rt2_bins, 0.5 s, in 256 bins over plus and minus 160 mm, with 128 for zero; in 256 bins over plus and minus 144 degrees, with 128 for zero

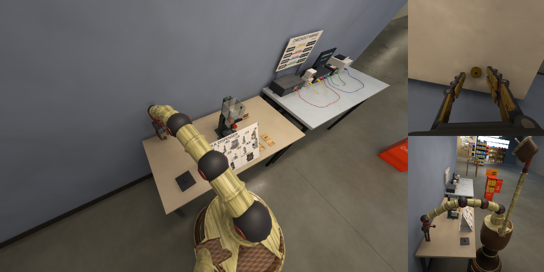R 782 299 787, -1 0 -100, -44 90 0, 56. Base. Camera 52 175 1717, 55 -17 -82, -29 -96 1

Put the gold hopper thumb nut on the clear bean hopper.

0 128 128 109 128 128 128 148 128 128 128
